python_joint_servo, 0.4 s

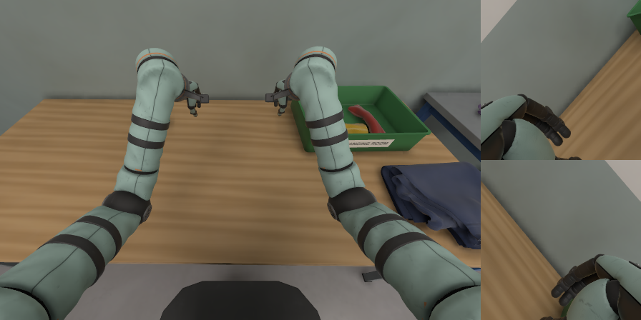R joints 58 11 -7 97 50 -123 62, 614 -116 210, 14 1 -99, 99 8 14, 24, tips 13 21 104, 18 58 105, 3 58 105. L joints 57 12 -5 99 50 -124 62, 610 133 209, 14 -1 -99, -99 6 -14, 24, tips 13 -21 104, 18 -57 105, 3 -58 105. Torso joints 224. Base. Head 0 43. Camera 152 1 541, 62 0 -78, 0 -100 0
right.servo_j([1.019, 0.197, -0.120, 1.698, 0.879, -2.144, 1.076])
right.gripper.move(0.024)
right.move_thumb(0.013, 0.021, 0.104)
right.move_index(0.018, 0.058, 0.105)
right.move_middle(0.003, 0.058, 0.105)
left.servo_j([0.994, 0.202, -0.088, 1.732, 0.879, -2.171, 1.077])
left.gripper.move(0.024)
left.move_thumb(0.013, -0.021, 0.104)
left.move_index(0.018, -0.057, 0.105)
left.move_middle(0.003, -0.058, 0.105)
torso.move(0.224)
base.move(0.000, 0.000, 0.000)
head.move(-0.001, 0.752)

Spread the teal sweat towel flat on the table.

right.move_middle(0.003, 0.059, 0.105)
left.servo_j([0.994, 0.201, -0.089, 1.732, 0.879, -2.172, 1.078])
left.move_middle(0.004, -0.059, 0.105)
base.move(-0.004, 0.127, 0.004)
